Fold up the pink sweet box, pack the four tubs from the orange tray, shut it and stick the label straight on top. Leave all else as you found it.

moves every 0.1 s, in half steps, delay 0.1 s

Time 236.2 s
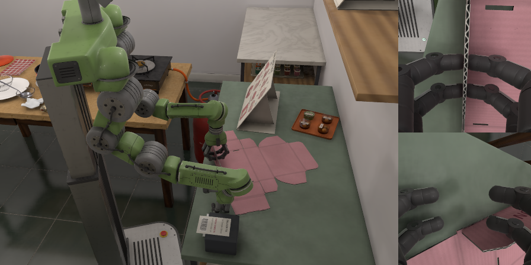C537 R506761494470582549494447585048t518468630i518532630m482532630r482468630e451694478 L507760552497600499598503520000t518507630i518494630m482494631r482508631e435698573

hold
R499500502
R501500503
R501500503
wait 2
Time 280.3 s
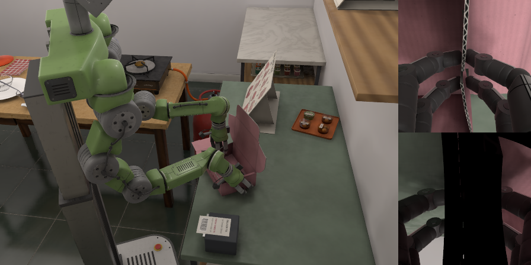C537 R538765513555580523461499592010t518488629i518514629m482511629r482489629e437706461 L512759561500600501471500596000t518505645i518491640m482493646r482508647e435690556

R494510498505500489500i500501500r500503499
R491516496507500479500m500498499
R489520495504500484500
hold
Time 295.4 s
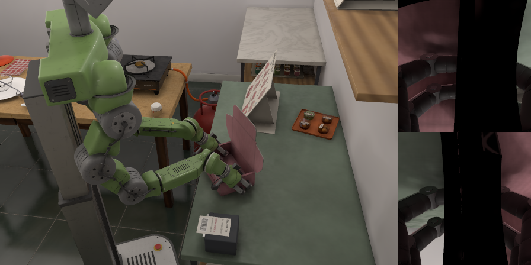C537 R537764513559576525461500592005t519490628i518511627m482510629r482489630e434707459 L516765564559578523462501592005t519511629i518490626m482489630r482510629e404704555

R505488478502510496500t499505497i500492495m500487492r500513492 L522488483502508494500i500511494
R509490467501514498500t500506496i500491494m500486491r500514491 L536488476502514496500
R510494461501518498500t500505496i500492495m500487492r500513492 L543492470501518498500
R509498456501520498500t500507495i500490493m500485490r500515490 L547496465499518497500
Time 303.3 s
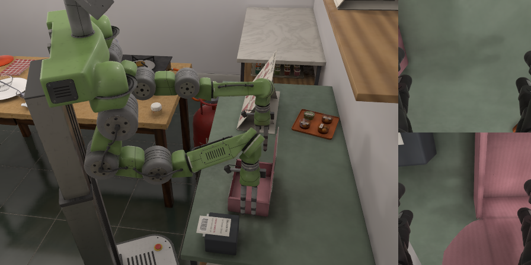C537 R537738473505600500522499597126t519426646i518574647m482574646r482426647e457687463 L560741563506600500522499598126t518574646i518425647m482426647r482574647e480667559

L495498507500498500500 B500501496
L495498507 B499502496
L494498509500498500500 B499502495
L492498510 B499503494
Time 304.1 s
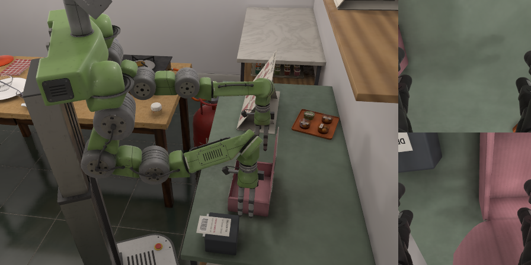C537 R535738470505600500525499597126t519426646i518574647m482574646r482426647e455687463 L560741563505600499522499598126t518574646i518425647m482426647r482574647e480667560

L491496512 B499504491
L491498514500496500500 B499504490
L492498516500496500500 B499504490
L492498516500496500500 B499505489
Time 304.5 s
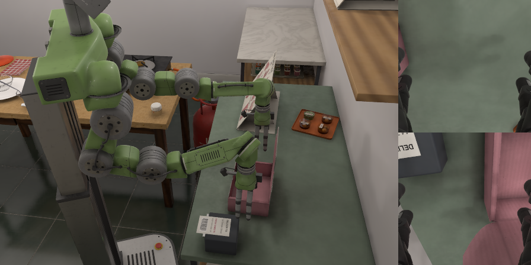C537 R533738468505600499528499596126t519426646i518574647m482574646r482426647e453687463 L560741563505600499522499598126t518574646i518425647m482426647r482574647e480668560

L492500516500494500500 B499505488
L492500518500494500500 B499506487
R497498501 L491498520500496500500 B499506487
L492496520501496498500 B499506487
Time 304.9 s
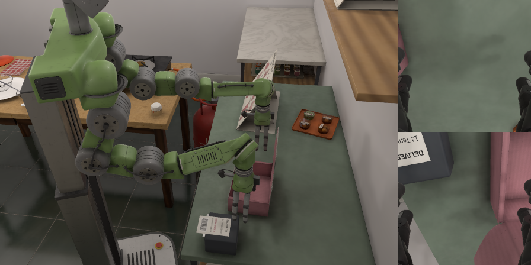C537 R530738466505600499532499595126t519426646i518574647m482574646r482426647e451687463 L560742563505600499522499598126t518574646i518425647m482426647r482574647e480669561

L490498520501494498500 B498506486
L490500520500494500500 B498506485
L490498522500494500500 B498507484
L490496522500494500500 B499507484
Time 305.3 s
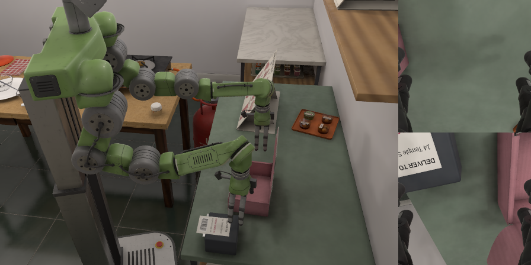C537 R527738462505600499536499593126t519426646i518574647m482574646r482426647e448687464 L560741563506600499522499598126t518574646i518425647m482426647r482574647e479670562

L490498524500492500500 B499507484
L492500527500492500500 B498507483
L492500527500494500500 B498508482
L489498524500494500500 B498508482
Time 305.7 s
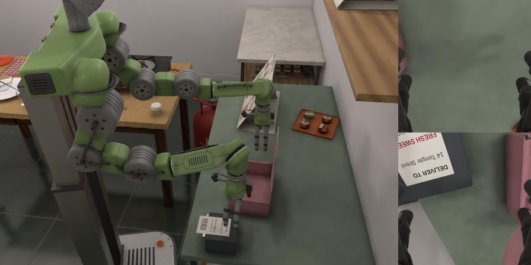C537 R523738459505600499541499591126t519426646i518574647m482574646r482426647e444687464 L561741563506600499522499598126t518574646i518425647m482426647r482574647e479671564

L487498526500492500500 B498508482
L489498528500492500500 B498509481
L489498529500492500500 B498509480
L490498529500492500500 B498509480
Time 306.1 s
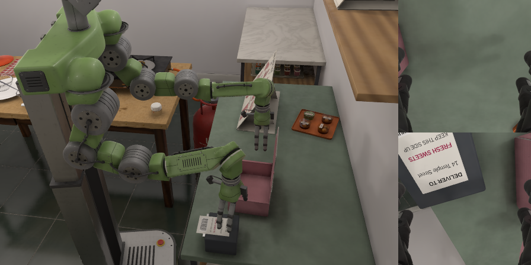C537 R519738455505600498546499589126t519426646i518574647m482574646r482426647e440687465 L560741563506600499522499598126t518574646i518425647m482426647r482574647e479672565

L488500529500492500500 B498509480
L489500529500492500500 B498509479
L489498531500492500500 B498509478
L487498531500492500500 B498509478
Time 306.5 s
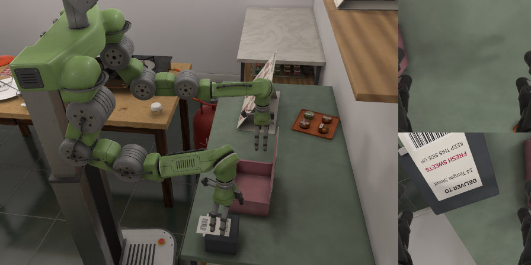C537 R514738452505600498551499586126t519426646i518574647m482574646r482426647e436687467 L560741563506600499522500598126t518574646i518425647m482426647r482574647e479673567

L488498531500490500500 B498510478
L488498533500490500500 B498510478
L489498534500492500500 B498510477
L487500534500492500500 B498510477
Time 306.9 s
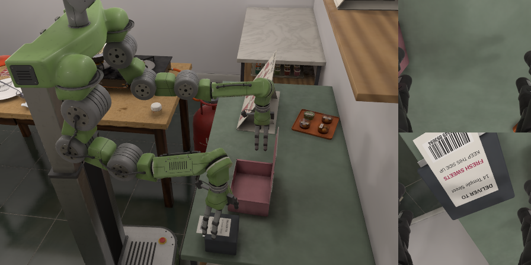C537 R508738448505600498557499582126t519426646i518574647m482574646r482426647e431687468 L560741563506600499522500598126t518574646i518425647m482426647r482574647e479674568

L488498532500490500500 B498510477
L487498532500490500500 B498510477
L487498534500490500500 B497511476
L488500535500490500500 B497511475
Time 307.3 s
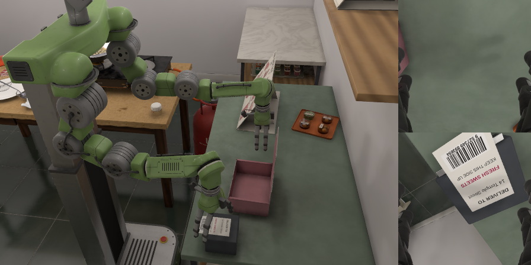C537 R502738445505600497563499578126t519426646i518574647m482574646r482426647e427687470 L560741563506600499522500598126t518574646i518425647m482426647r482574647e479675570

L487498535500490500500 B498510476
L487498535502492500500 B498510476
L490500533502492502500 B497511475
L488500536500490502500 B497511475
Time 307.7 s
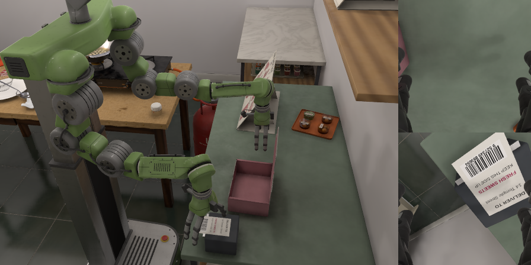C537 R495738442505600497568499573126t519426646i518574647m482574646r482426647e422687473 L560741563506600499522499597126t518574646i518425647m482426647r482574647e479677571

L485498537500490500500 B498511475
L486498537500490500500 B498511475
L488498535500490500500 B498511475
L487500535500490500500 B497511475
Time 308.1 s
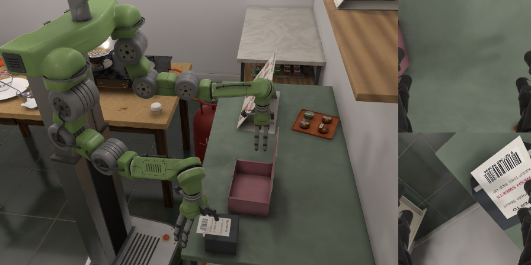C537 R488738439504600497574499568126t519426646i518574647m482574646r482426647e417687475 L560741563506600499522500597126t518574646i518425647m482426647r482574647e480677573

L488498536500490500500 B497511474
L486498536500490500500 B498511474
L487498537500490500500 B498511475
L487500535500490500500 B497512475
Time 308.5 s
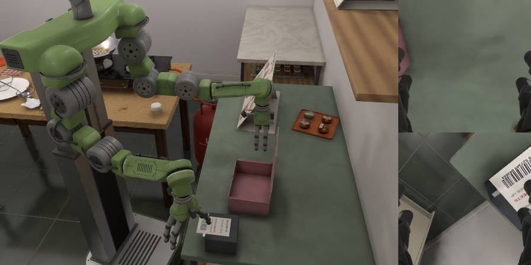C537 R480738437504600496579499562126t519426646i518574647m482574646r482426647e413687479 L560741562506600499522500597126t518574646i518425647m482426647r482574647e480679575

L489500537500490500500 B497512475
L487498538500490500500 B498511475
L487498536502490499500 B498511475
L487500533503490501500 B498511475
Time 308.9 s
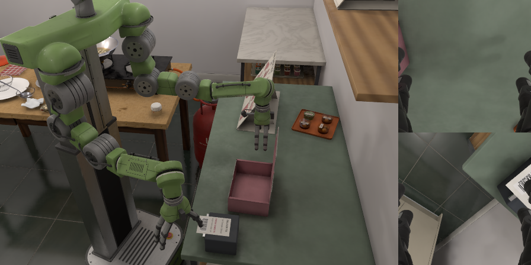C537 R473737436504600496583499555126t519426646i518574647m482574646r482426647e409687482 L560741563506600499522500597126t518574646i518425647m482426647r482574647e480680576

L488498535501490502500 B498511475
L489498535500490500500 B498511475
L488500536500490500500 B497510475
L488498536500490500500 B497510475
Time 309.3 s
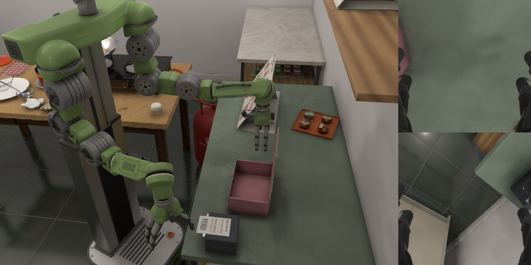C537 R465738435503600496587499549126t519426646i518574647m482574646r482426647e405687486 L561741562506600499522500597126t518574646i518425647m482426647r482574647e481680577

L485498534500490500500 B498511476
L486498534500490500500 B498511476
L491500534500490500500 B497510476
L491500533500492500500 B497510476
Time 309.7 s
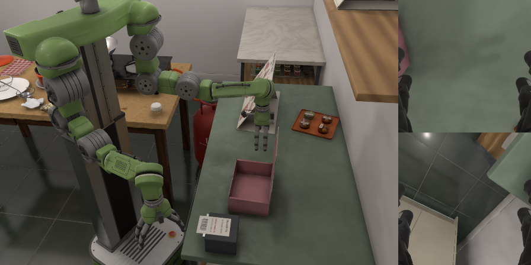C537 R457738434503600496591499542126t519426646i518574647m482574646r482426647e402687490 L560741562506600499522500598126t518574646i518425647m482426647r482574647e481681579

L487498533500492500500 B498511477
L488498533500490500500 B498510477
L488500534501490502500 B498510477
L489498531503492501500 B498510478
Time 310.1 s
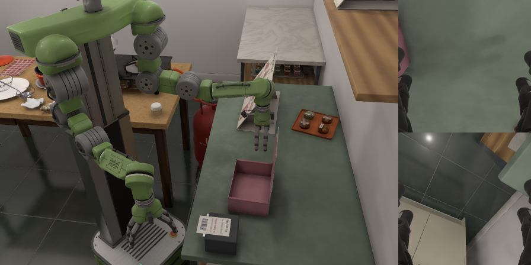C537 R450738435503600495593499536126t519426646i518574647m482574646r482426647e398687494 L560741562506600499522500597126t518574646i518425647m482426647r482574647e481682580

L489498530502492499500 B498510479
L489498530500492500500 B498509478
L489498533500492500500 B498509478
L489498531500492500500 B498509479
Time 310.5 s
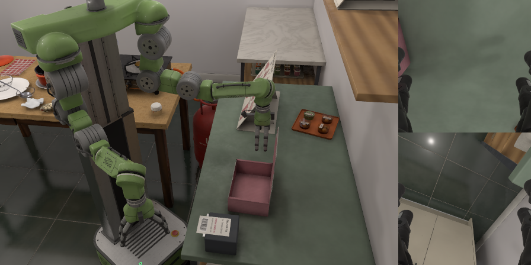C537 R444738435502600495596499529126t519426646i518574647m482574646r482426647e396687498 L560741562506600499523500597126t518574646i518425647m482426647r482574647e482682581

L490498529500492500500 B498509480
L490500529500492500500 B498509480
L492500528500492500500 B498509481
L491498526500492500500 B498508481
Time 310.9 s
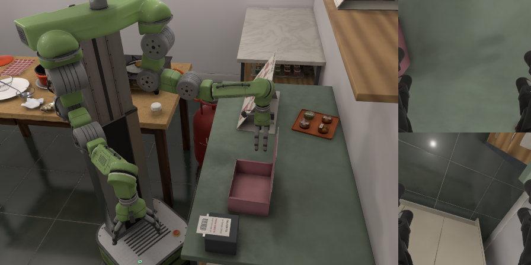C537 R438738436502600495597499523126t519426646i518574647m482574646r482426647e394687502 L560741562506600499523500597126t518574646i518425647m482426647r482574647e482683582

L489500526500492500500 B498508481
L490498525500492500500 B498508482
L491498525501494501500 B498508483
L491498525501494501500 B499507483
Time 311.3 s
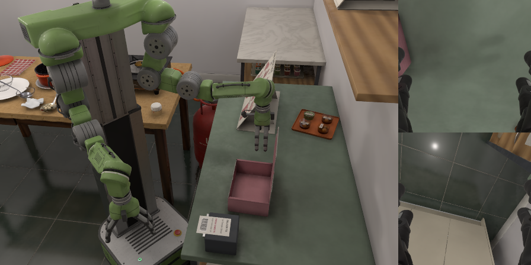C537 R432738438502600495598499518126t519426646i518574647m482574646r482426647e392687506 L560741562506600499523500597126t518574646i518425647m482426647r482574647e482683582

L491500525500494500500 B499507483
L493498524500494500500 B498507484
L492500523500494500500 B498507485
L492498523501494499500 B499506486
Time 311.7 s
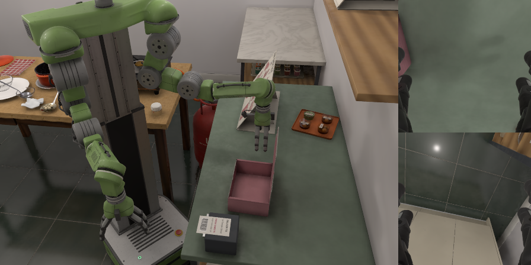C537 R427738439502600495599499513126t519426646i518574647m482574646r482426647e391687509 L561741562505600499523500597126t518574646i518425647m482426647r482574647e483683583

L492498520501494499500 B499506486
L494498519500494500500 B498506486
L493500518500494500500 B498506487
L493498518500496500500 B499505488
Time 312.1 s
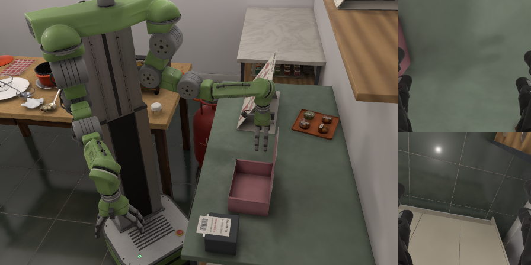C537 R423738440501600495600499509126t519426646i518574647m482574646r482426647e390687512 L561741562506600499523500597126t518574646i518425647m482426647r482574647e483683583

L493498518500496500500 B499505488
L493500518500496500500 B499505489
L495498516500496500500 B499505490
L496498515500496500500 B499504491
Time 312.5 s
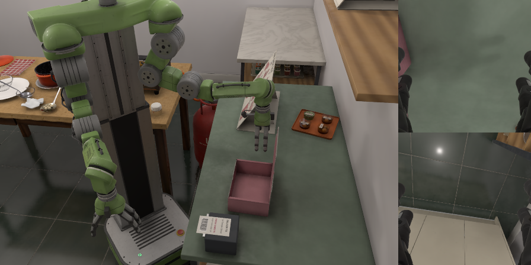C537 R420738442501600495600499505126t519426646i518574647m482574646r482426647e389687515 L560741562506600499523500597126t518574646i518425647m482426647r482574647e482683583

L495500514500496500500 B499504491
L495498514500496500500 B499504491
L496498512 B499503492
L494500511502498501500 B499503493
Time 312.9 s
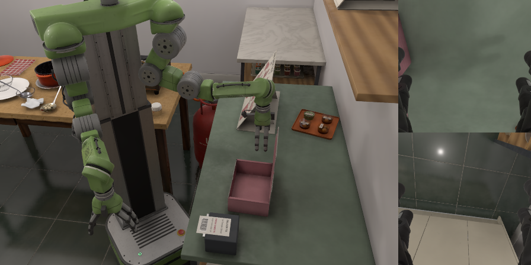C537 R417738443501600495600499502126t519426646i518574647m482574646r482426647e388687517 L561741562506600499523500597126t518574646i518425647m482426647r482574647e483683584

L496500509 B500503494
L497498508500498500500 B500502495
L497498508 B500502496
L495498507500498500500 B499502496
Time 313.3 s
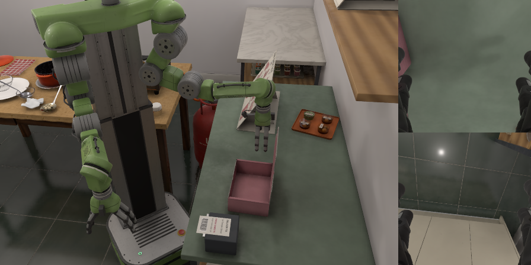C537 R416738443501600495600499501126t519426646i518574647m482574646r482426647e388687518 L561741562505600499523500597126t518574646i518425647m482426647r482574647e483683583

L497498505 B499501496
L498498506
B500501498
L498500503500498500500
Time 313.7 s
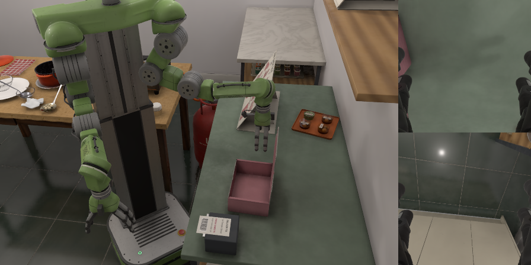C537 R415737444501600495600499500126t519426646i518574647m482574646r482426647e388687519 L560741562505600499523499597126t518574646i518425647m482426647r482574647e483683583

L499500502
hold
hold
hold
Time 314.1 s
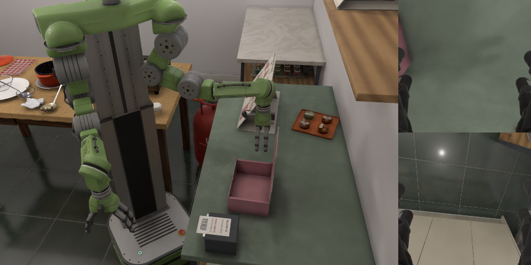C537 R415738444501600495600499500126t519426646i518574647m482574646r482426647e388687519 L561741562505600499523499597126t518574646i518425647m482426647r482574647e483683583

L546496515498488489500t501496500i500504500m500503500r500497500
L593494528497476476500t501490500i500509500m500509500r500491500
L611494533497470473500t500488500i500512500m500511500r500489500
L612496535498470472500t500490500i500511500m500510499r500490499
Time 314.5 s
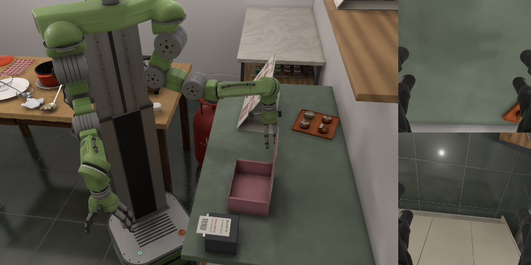C537 R415738444501600495600499500126t519426646i518574647m482574646r482426647e388687519 L573741565515599499511499599119t519567647i518432647m482433647r482567647e488684583

L609500540499470473500t500493500i500511500m500510499r500490499
L603504545501468474500t500494500i500511500m500510500r500489500
L599506550504466473500t500495500i500511500m500511500r500488500
L598508552506466475500t500494500i500511500m500512500r500488500
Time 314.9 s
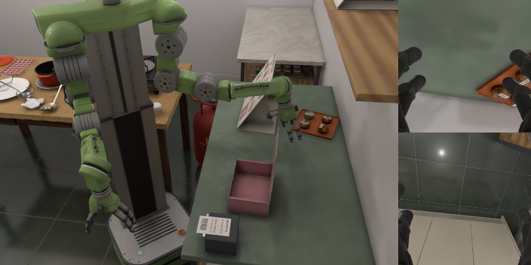C537 R415738444501600495600499500126t519426646i518574647m482574646r482426647e388687519 L598742574532595505488499599095t519557647i518446647m482445647r482554647e500686583

L599510550507466476500t500493500i500504500m500504500r500495500
L601510551507466476500t500492500i500504500m500505500r500495500
L597512550504468476500t500492500i500503500
L587518551505472479500t500499500i500510499m500511499r500490499
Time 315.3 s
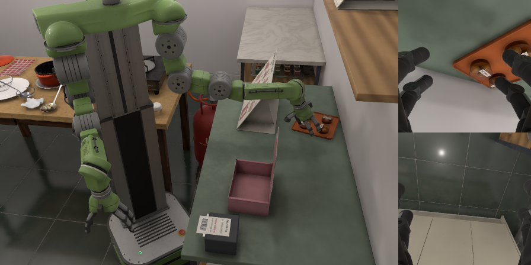C537 R415738444501600495600499500126t519426646i518574647m482574646r482426647e388687519 L620744586543588519463498593079t519548647i518454647m482454647r482546647e514685583

L562536548503482485500t500502500i500501500m500501500r500499500
L533550543t500498500i500499500m500499500
L512536528i500497500
hold
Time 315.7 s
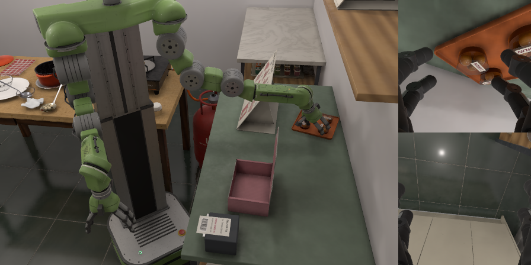C537 R415738444501600495600499500126t519426646i518574647m482574646r482426647e388687519 L632753595547584525453500588074t519546647i518457647m482457647r482543647e527683584

hold
hold
hold
hold
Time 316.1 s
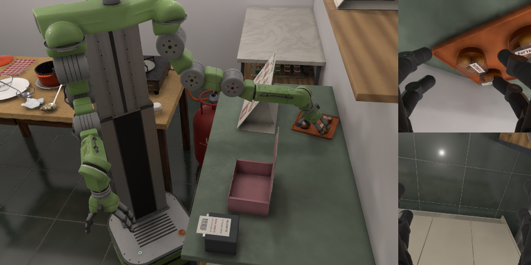C537 R415738444501600495600499500126t519426646i518574647m482574646r482426647e388687519 L632753596548584525453500588072t519544647i518456646m482456647r482544647e527683585

L497500500
hold
hold
hold
Re500490500 L500518507e514484500
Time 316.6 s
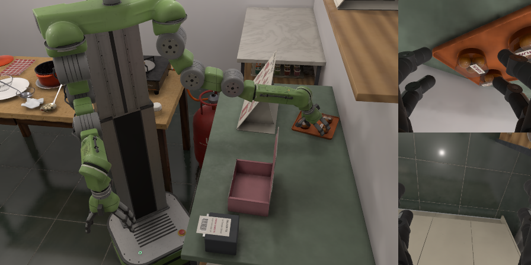C537 R415738444501600495600499500126t519426646i518574647m482574646r482426647e388687519 L633754596548584525453500588072t519544647i518456646m482456647r482544647e527683585

L504538512
L505540511
L499534504
L498518499
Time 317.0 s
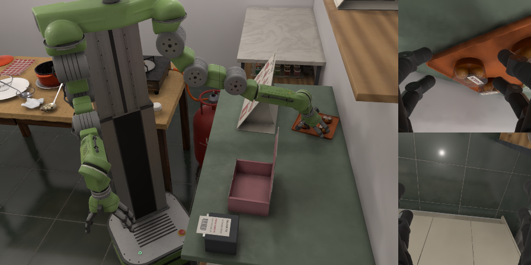C537 R415738444501600495600499500126t519426646i518574647m482574646r482426647e388686519 L633760597548584525453500588072t519544647i518456646m482456647r482544647e531681585

L495508497
hold
L496502499500500500500
hold
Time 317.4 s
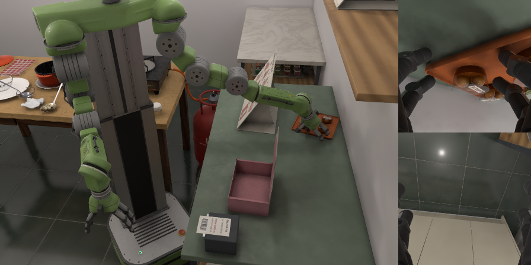C537 R415738444501600495600499500126t519426646i518574647m482574646r482426647e388686519 L634763597548584526453500588072t518545647i518456646m482456647r482544647e532681585

hold
L494502498
L490502493
L482502480497506500500t501499500
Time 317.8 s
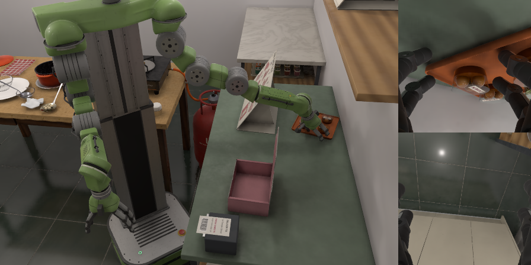C537 R415738444501600495600499500126t519426646i518574647m482574646r482426647e388686519 L633763597548584526453499588073t518545647i518456646m482456647r482544647e532681585

L473502469497512500500
L466502462498516503500t501498500
L460502455498518503500
L458502451498518503500
